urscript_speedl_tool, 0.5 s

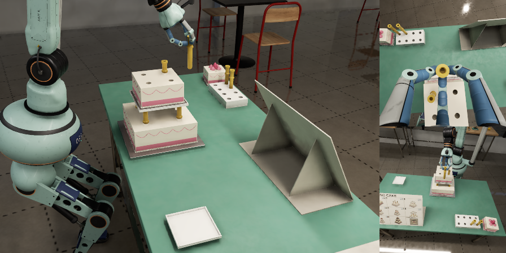R -1 402 1331, 53 84 15, -18 28 -94, 12, tips 0 -17 146, 14 8 146, -9 5 143. Base. Camera 779, 1 50 87, 100 -1 0

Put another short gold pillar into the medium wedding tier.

speedl(in_tool([-0.064, 0.133, -0.068, -0.13, 0.04, 0.20]), a=5)
rq_move(255)
set_thumb([0.002, 0.002, -0.002])
set_index([0.000, 0.000, 0.000])
set_middle([-0.002, 0.000, 0.001])
set_base([0.000, 0.000, 0.000])
